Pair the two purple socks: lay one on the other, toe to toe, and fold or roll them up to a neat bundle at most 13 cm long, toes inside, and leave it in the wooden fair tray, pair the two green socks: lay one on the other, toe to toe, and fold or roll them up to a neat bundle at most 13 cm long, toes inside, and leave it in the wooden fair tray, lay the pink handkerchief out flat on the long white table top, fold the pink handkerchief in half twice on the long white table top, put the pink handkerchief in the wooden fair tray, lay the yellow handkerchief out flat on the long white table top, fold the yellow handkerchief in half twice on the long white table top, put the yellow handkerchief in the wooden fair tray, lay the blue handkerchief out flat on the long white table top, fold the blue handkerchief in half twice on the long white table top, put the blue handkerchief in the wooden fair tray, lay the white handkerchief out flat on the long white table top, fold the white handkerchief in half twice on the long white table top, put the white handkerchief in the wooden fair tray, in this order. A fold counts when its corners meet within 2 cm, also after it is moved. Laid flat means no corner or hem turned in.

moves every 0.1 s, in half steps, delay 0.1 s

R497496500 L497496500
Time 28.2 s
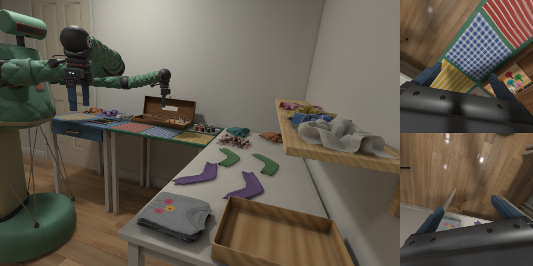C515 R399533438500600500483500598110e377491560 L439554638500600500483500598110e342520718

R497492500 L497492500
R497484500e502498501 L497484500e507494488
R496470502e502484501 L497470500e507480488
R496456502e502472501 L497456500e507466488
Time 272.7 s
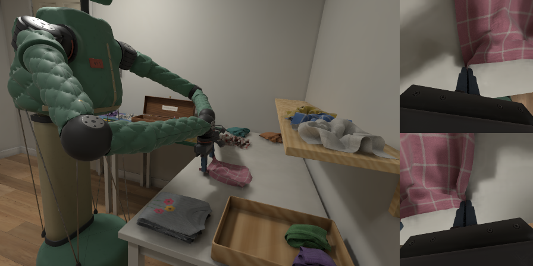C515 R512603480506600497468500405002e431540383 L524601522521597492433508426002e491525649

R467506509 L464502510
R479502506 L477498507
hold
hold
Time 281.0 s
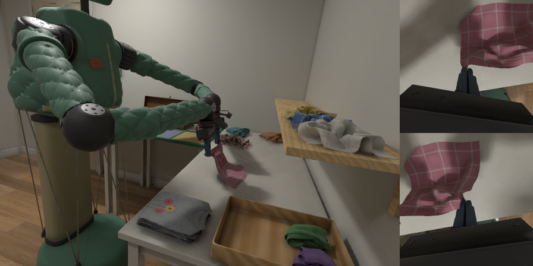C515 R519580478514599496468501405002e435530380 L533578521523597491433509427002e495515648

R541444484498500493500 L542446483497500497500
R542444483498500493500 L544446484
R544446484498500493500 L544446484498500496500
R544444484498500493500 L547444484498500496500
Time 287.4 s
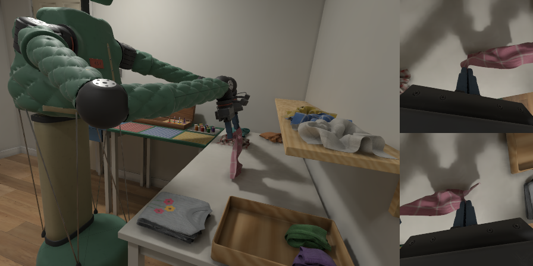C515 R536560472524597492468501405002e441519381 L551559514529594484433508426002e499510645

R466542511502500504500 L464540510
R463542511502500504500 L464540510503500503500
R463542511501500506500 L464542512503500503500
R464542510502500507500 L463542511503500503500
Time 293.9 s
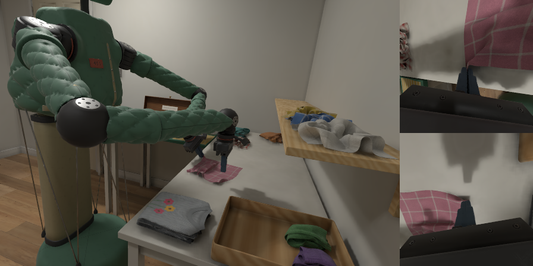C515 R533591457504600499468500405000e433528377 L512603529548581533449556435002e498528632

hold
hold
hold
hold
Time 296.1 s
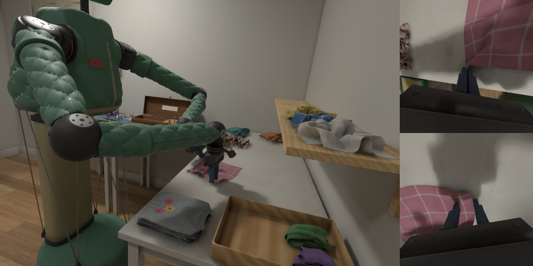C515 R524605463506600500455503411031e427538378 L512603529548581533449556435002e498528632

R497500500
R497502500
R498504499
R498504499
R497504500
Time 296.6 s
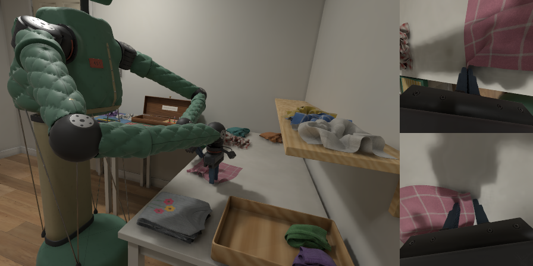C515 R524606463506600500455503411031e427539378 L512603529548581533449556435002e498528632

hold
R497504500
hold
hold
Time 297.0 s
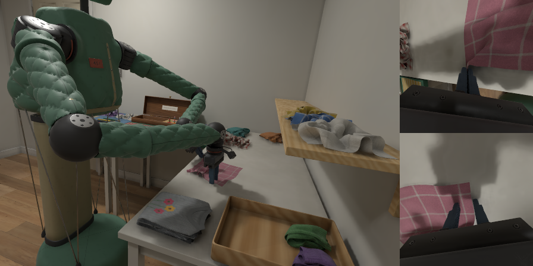C515 R524606463506600500455503411031e427539378 L512603529548581533449556435002e498528632

R497504500503500500494
R499502504
R501502508501500498493
R502502510
R502502510500500500495
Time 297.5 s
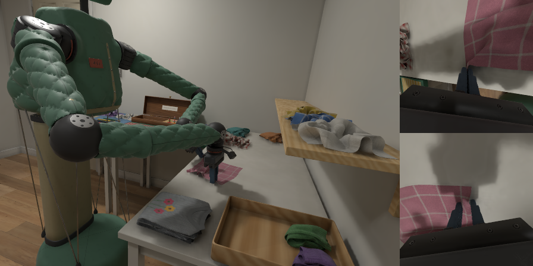C515 R524606464506600501455503411020e428539379 L512603529548581533449556435002e498528632

R501502508
R501502506500500500495
R500502503
R500502503500500500497
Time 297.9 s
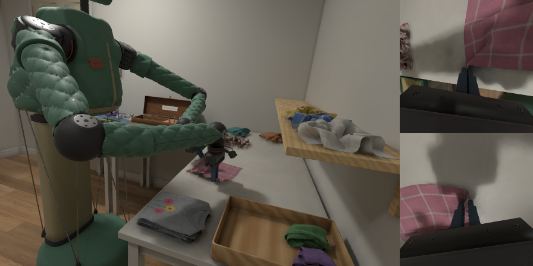C515 R525606465506600501455503411010e429539380 L512603529548581533449556435002e498528632

R500502503
R499502502500500500495
hold
R497504500
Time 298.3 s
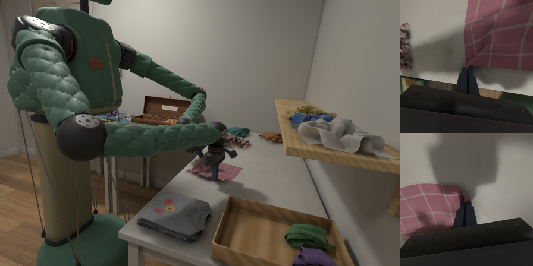C515 R525606466506600501455503411002e429539381 L512603529548581533449556435002e498528632

hold
R497502500
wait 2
R498486499
R498476499
R501468496
R501472496
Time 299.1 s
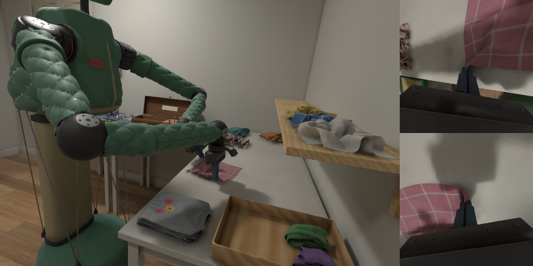C515 R526604466506600501455503411002e430538380 L512603529548581533449556435002e498528632

R502476494
R502484494
R503490493
R506492492
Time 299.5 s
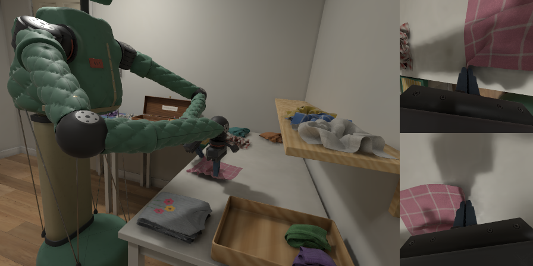C515 R527600465506600501455503411002e430536379 L512603529548581533449556435002e498528632

R510494490
R513494490
R516496490
R516496490
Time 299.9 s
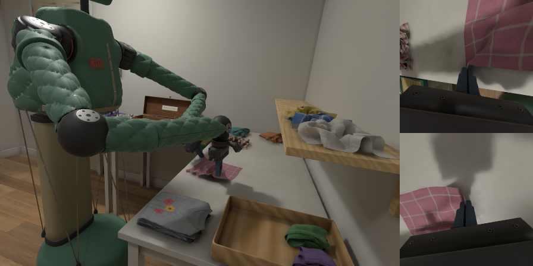C515 R529599463506600501455503411002e431535380 L512603529548581533449556435002e498528632

R509496492
R503496497500500497500
R498498499
hold
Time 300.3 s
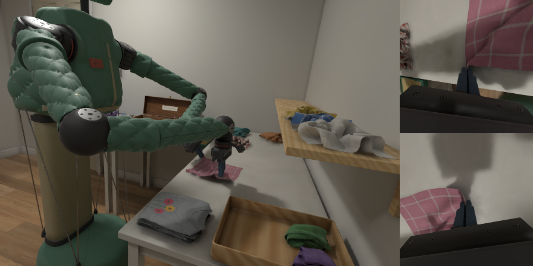C515 R531599462507600501455503411002e431535380 L512603529548581533449556435002e498528632

hold
R501498496
R505498494
R506496492
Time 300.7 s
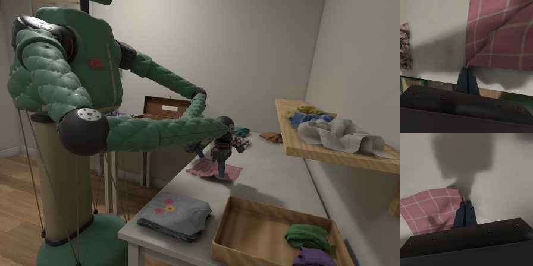C515 R532599461507600501455504411002e432535380 L512603529548581533449556435002e498528632

R506496492
R506496489
R506498489
R508498491
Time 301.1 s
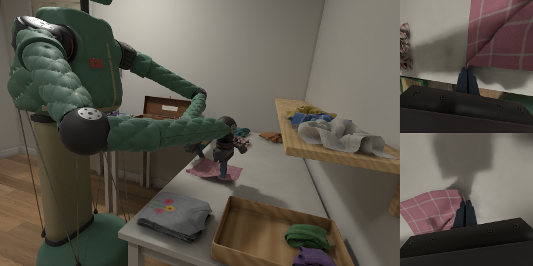C515 R534599460507600501455504411002e432534380 L512603529548581533449556435002e498528632

R506496492
R506496492
R505498491
R505498491
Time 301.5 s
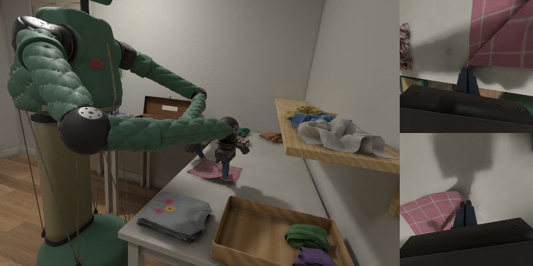C515 R536599458507600501455504411002e432534380 L512603529548581533449556435002e498528632

R508496491
R508496491
hold
hold
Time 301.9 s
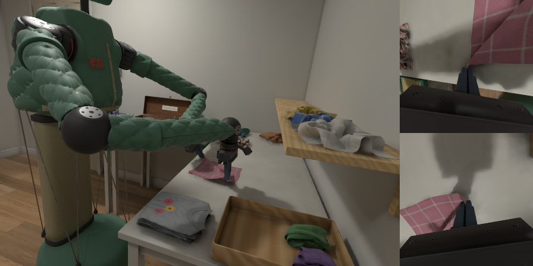C515 R537599457507600501455504411002e433534380 L512603529548581533449556435002e498528632

hold
R492508507 L497498500499500502500e505492497
R486516514 L497500500496502505500e508482499
R483520515 L497500500495502506500e508480499
R484516510502500501500 L498500499495500506500e508482499
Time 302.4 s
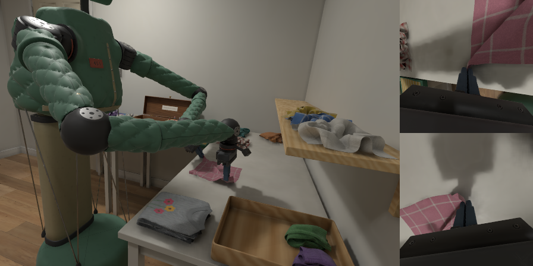C515 R536602458507600501455504411002e432535381 L512604529546583531447554434002e499525633

R487510507 L497498497496500505500e506488499
R490506502500500500514 L497500497495502503510
R493502497 L496498499496502502508
R492500491500500500530 L497498500499500502518
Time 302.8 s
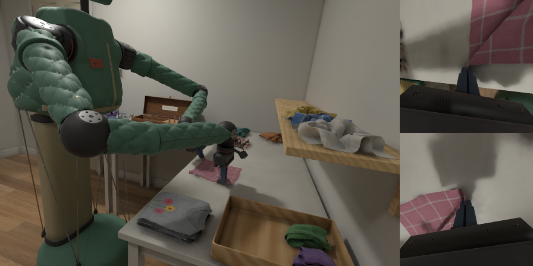C515 R534604460506600501455503411004e431537381 L512604529544586528445550433011e499523634

R493496487
R494492485 L497496500
R494482488498498496500 L492490504492496504500
R493468492496496492500 L490480510482494509500
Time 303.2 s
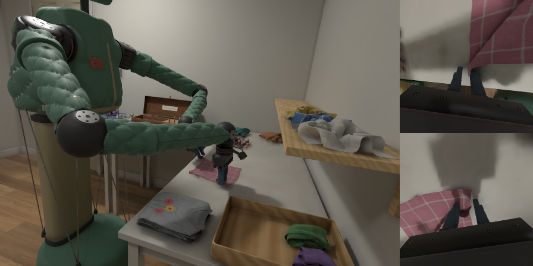C515 R533604457506600501455504411032e430536379 L512604529543586528445549432020e499523636

R491456498496496489500 L487466516478492511500
R490448502494496488494 L489458514478492511497
R485452506493494487500 L497456503478488508500
R478458505493494487491 L511456493476484504496
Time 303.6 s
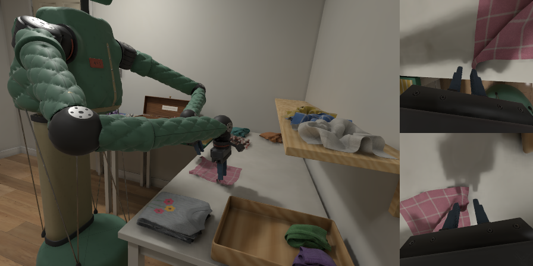C515 R531595457514599497459504409026e428532375 L510597532535592517446534423017e494519647

R466460511493494487500 L524456483473482501500
R455460518491494485493 L536454478474484500497e497484516
R441462525491492485500 L551450475474482500500e502482507
R434462531491492485496 L562446468474482500500
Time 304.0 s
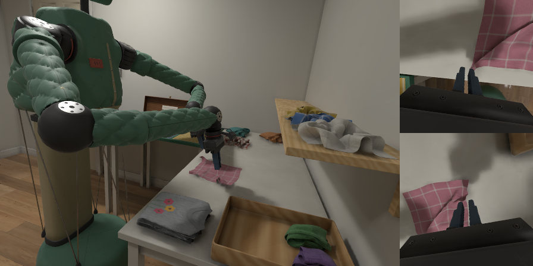C515 R525588459524597493462503407012e426530371 L514590529532595505455520413009e493517651

R424462537491494485500 L573444461473482501500
R423468535492494488500e492496491 L574446459474484500500
R447480524496496492500 L550462473483490499500
R480490509 L517484488494496498503
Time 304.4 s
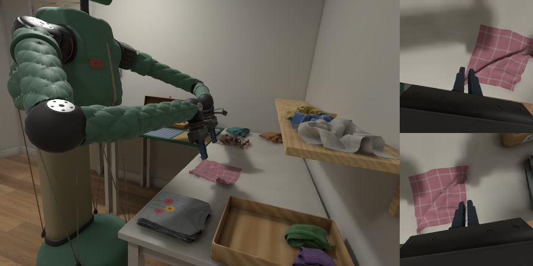C515 R509580467535593488468500405007e422529368 L531578521532594490468501405009e494514651

R496498499500500500500 L500498497500500500503
L498498499500500500503
L497496500500500500496
hold
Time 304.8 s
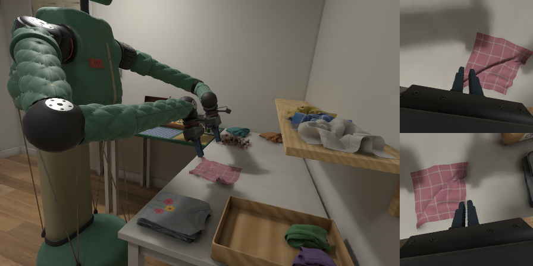C515 R508580468535593488468500405007e422529368 L532577521532594489468500405012e494514651

hold
hold
hold
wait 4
R489510517502500507500 L530512475502500504500
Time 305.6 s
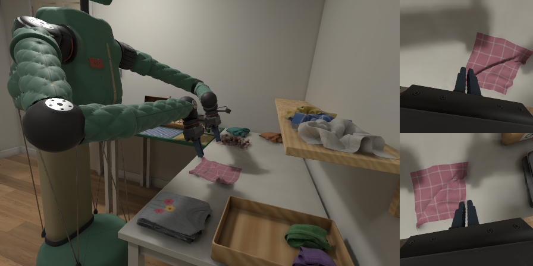C515 R509580468535593488468500405007e422529368 L532577521532594489468500405006e494514651

R479524532503500513500 L565528452504500508500e537514429
R478532536504500514500 L576538443506500512500
R478532534506500515500 L574536449504500514500
R478530531506500515500 L562536455504500514500
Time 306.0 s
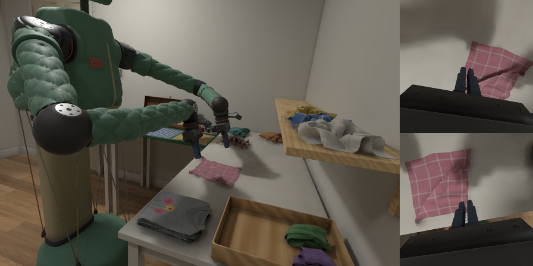C515 R505585474528596490468500405007e424532371 L544584512525596492468501405006e499516640

R479528529506500515504 L554532461504500511500
R481528523506500515504 L544532468504500511500
R484530520506500515504 L536534475504500514500
R486534514506500515497 L524536480504500514500
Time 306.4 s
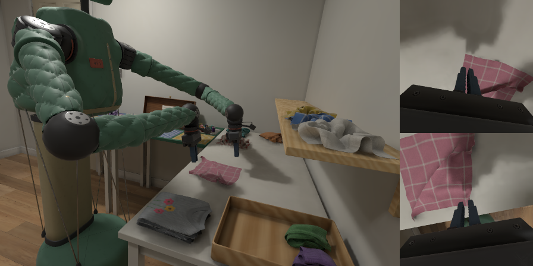C515 R501593480515599495468500405011e426538376 L556593504514599495468500405006e504520624

R490534510506500515500 L516534487504500511500
R493532502503500513500 L508534493504500508500
R494532501502500510500 L503534497502500507500
R493534499502500507500 L499534502502500507500
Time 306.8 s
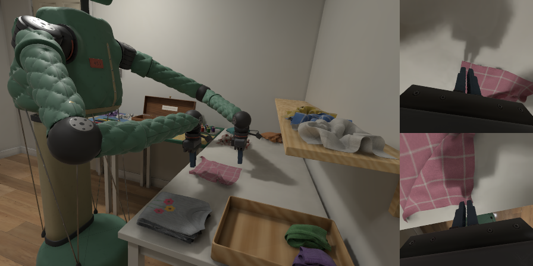C515 R500600481506600498468500405005e426541379 L559601502507600498468500405006e505524618

R493532499503500505500 L499530502503500505500
R497518497 L497516500
R498506499
L497498500500500500500
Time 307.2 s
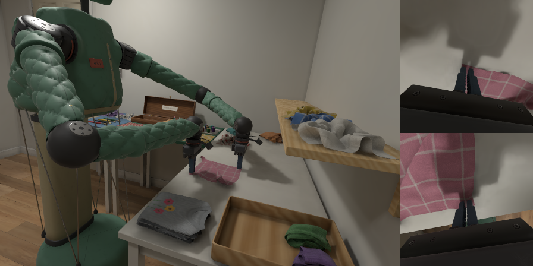C515 R500605481503600499468500405005e425543379 L559605503504600499468501405006e505526616

hold
hold
R498498499
R498500499 L498498499
L498500499
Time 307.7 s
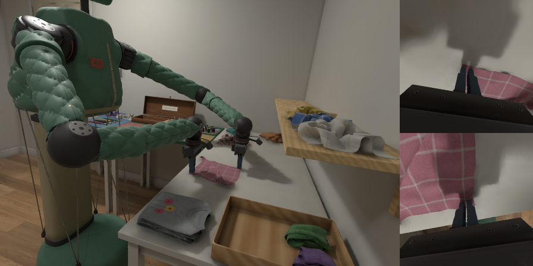C515 R500605481504600499468500405005e425543379 L559605503504600499468500405006e505526616

R498500499
R498500499 L498500499
R497502500 L498500499
R497500500
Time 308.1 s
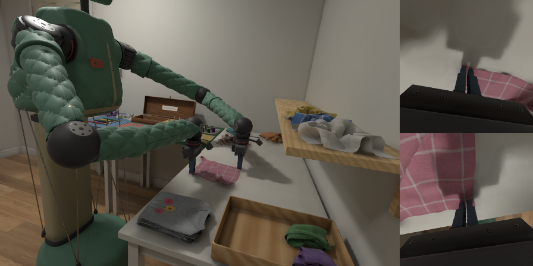C515 R500606481504600499468500405005e424543379 L559606503504600499468500405006e505526616

R497498500500500500497
L496498499500500500497
hold
R498498499500500500507 L497498500500500500505
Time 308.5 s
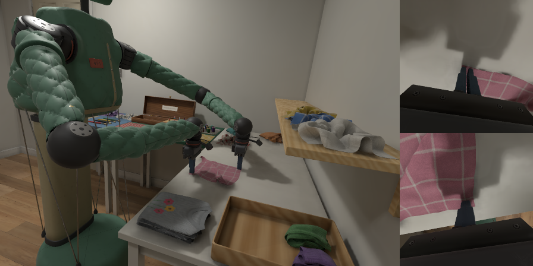C515 R500606481503600499468500405000e424544379 L559606502504600499468500405000e505526616

L497498500500500500507
hold
hold
L498496499
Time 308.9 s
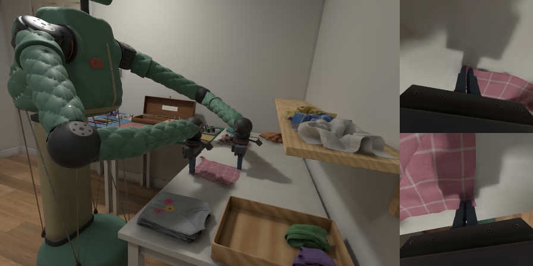C515 R500606481503600499468500405004e425544379 L559606503504600499468500405004e505526616

hold
L498498499
hold
R498500499 L498500499
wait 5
R496500499 L500498500
R493500497 L502500501
R488500496 L506500502
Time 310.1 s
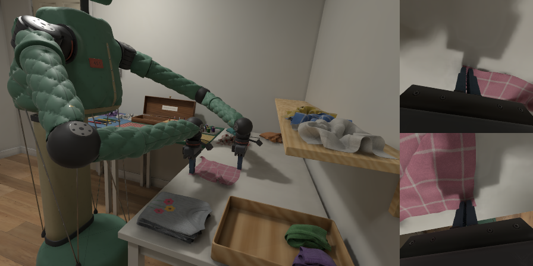C515 R500606481503600499468500405004e424544379 L559606503504600499468500405004e505526616

R488502496 L507498503
R488502496 L507498503
R487500494 L507498503
R485500496 L507500503
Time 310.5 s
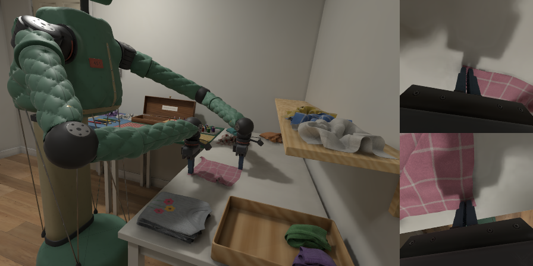C515 R498606480504600499468500405004e423544378 L561606503503600499468500405004e505526616

R487502494 L507500503
R488502496 L506498505
R488502496 L506498505
R487502494 L507498503
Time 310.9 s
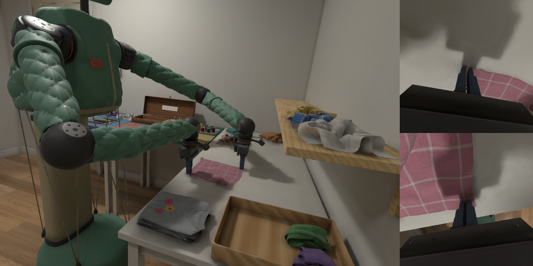C515 R496606480504600499468500405004e422544377 L563606504503600499468500405004e505526616

R487500494 L506498502
R488500496 L504500501
hold
hold
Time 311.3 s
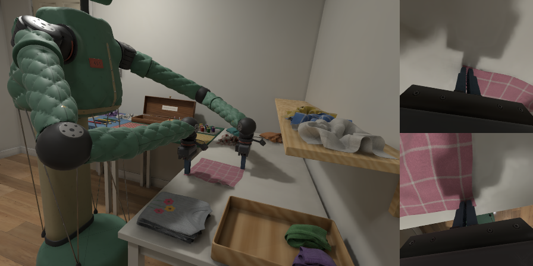C515 R494606479504600499468500405004e421544376 L564606504503600499468500405004e505526616

hold
R497490500 L500488500
R497480500 L500478500
R498468499 L500466500
R498464499498500499500 L497462500
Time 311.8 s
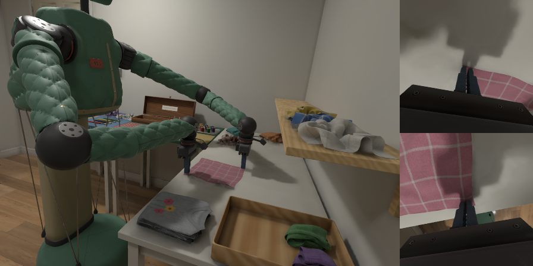C515 R494605479503600499468500405004e421543376 L564605504504600499468500405004e505525616

R504460495496500492500 L493458502498500493500
R512456492495500483500 L487456507496500489500
R524452483494500479500 L476452514496500486500
R534450476494500479500 L465448521496500486500
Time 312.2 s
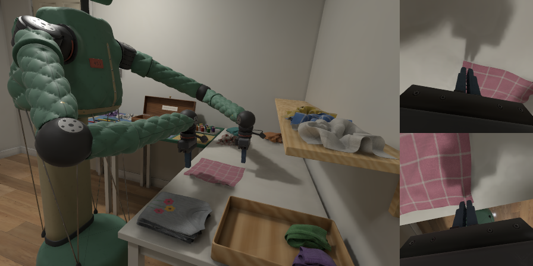C515 R496596478511599496468500405004e422539374 L563596506509600497468500405004e505521623

R544446468492500481500 L455446528496500486500
R553440463494500479500 L445442533494500488500
R561436459494500479500 L436436538494500488500
R560438458494500479500 L436438538497500487500
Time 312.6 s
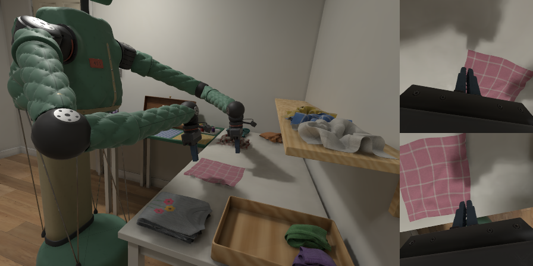C515 R505586472523597492468500405004e423534371 L555586511518598494468500405004e502518632

R538458472e509472492 L456458526
R513484487498500496500 L481484508
L498496499500500500500
hold
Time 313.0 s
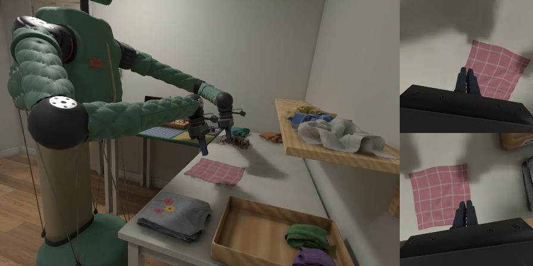C515 R513578466532594489468500405004e424528369 L546578516523597493468500405004e499515642

hold
hold
R494496501
R494498501
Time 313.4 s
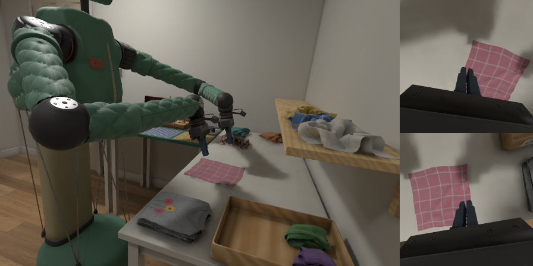C515 R513578466532594489468500405004e424528369 L546578516523597492468500405004e499515642

hold
R496498499
hold
L497496500
R503500497499492502504 L500498497499492502504
